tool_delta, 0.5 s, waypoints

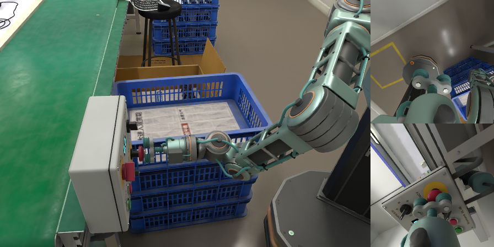R -93 537 522, -100 0 -10, 3 96 -27, 40. L 355 357 297, 0 100 0, -82 0 58, 40. Camera 1296, 2 65 76, 100 -3 0

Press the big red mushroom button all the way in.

R500499529500500500500 L500500500
